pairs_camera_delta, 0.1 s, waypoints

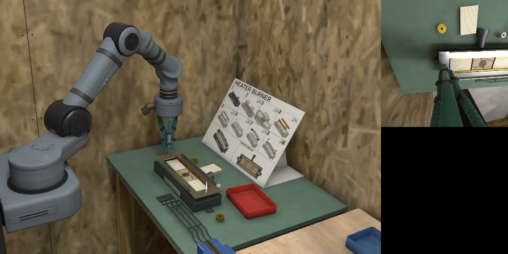R -81 74 1646, -3 91 41, 94 16 -30, 14. Base. Camera 826, 3 -92 -40

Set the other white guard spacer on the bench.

position x=+0 y=-25 z=-10 rotation rx=-0.3 ry=+0.3 rz=+0.1 grip=-14 | base forward=+0 left=+0 turn_left=+0.0
